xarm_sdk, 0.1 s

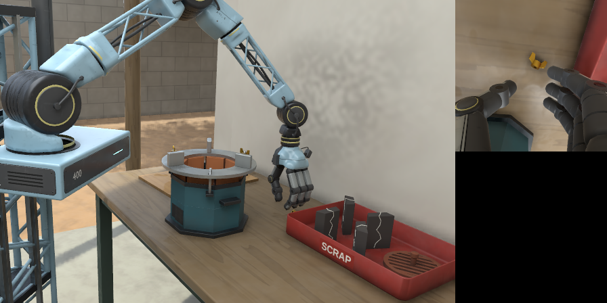R 607 467 64, 2 -3 -100, 75 -66 4, 48, tips 0 -37 176, 30 34 178, 0 35 178, -30 34 178. Base. Camera 679 -915 576, -19 95 -26, 98 21 5
arm.set_servo_cartesian([606.9, 466.5, 63.9, 177.9, 0.3, 49.0])
arm.set_gripper_position(270)
arm.move_thumb(0.0, -36.6, 175.6)
arm.move_index(30.3, 34.1, 177.9)
arm.move_middle(0.0, 35.1, 178.3)
arm.move_ring(-30.3, 34.1, 177.8)
base.move(0.0, 0.0, 0.0)

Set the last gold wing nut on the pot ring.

arm.set_servo_cartesian([615.8, 471.8, 59.6, 177.9, 0.3, 41.0])
arm.move_thumb(0.0, -36.9, 175.6)
arm.move_index(30.3, 34.0, 177.9)
arm.move_middle(0.0, 34.5, 177.8)
arm.move_ring(-30.3, 33.8, 177.9)
